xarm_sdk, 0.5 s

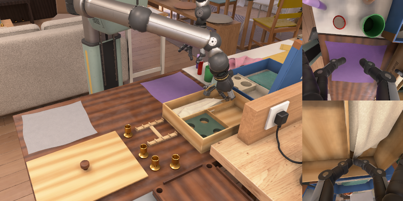R 711 50 860, 2 46 -89, -98 18 7, 0, tips 0 -8 144, 23 105 126, 0 9 144, -23 102 129. L 451 161 925, -2 -9 -100, 97 -26 0, 30, tips 0 25 144, 23 -102 129, 0 -23 147, -23 -102 129. Base. Camera 1177 -901 1505, -58 60 -55, 72 70 0
right.set_servo_cartesian([711.4, 49.7, 859.9, 175.2, 26.9, -102.8])
right.set_gripper_position(0)
right.move_thumb(0.0, -8.0, 144.0)
right.move_index(23.0, 105.5, 126.4)
right.move_middle(0.0, 8.6, 144.2)
right.move_ring(-23.0, 102.4, 129.4)
left.set_servo_cartesian([451.3, 160.8, 925.2, 180.0, 5.3, 75.0])
left.set_gripper_position(204)
left.move_thumb(0.0, 25.0, 144.4)
left.move_index(23.0, -102.4, 129.5)
left.move_middle(0.0, -22.9, 146.6)
left.move_ring(-23.0, -102.5, 129.3)
base.move(0.0, 0.0, 0.0)

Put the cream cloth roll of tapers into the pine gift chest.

right.set_servo_cartesian([713.1, 49.5, 858.6, 175.7, 27.1, -102.5])
right.move_thumb(0.0, -5.0, 142.8)
right.move_index(23.0, 108.4, 123.0)
right.move_middle(0.0, 5.8, 143.4)
right.move_ring(-23.0, 105.5, 126.3)
left.set_servo_cartesian([451.8, 160.9, 925.2, 180.0, 5.4, 75.0])
left.move_thumb(0.0, 25.1, 144.4)
left.move_index(23.0, -102.6, 129.5)
left.move_middle(0.0, -23.1, 146.5)
left.move_ring(-23.0, -102.4, 129.4)
base.move(0.0, -0.1, 0.0)
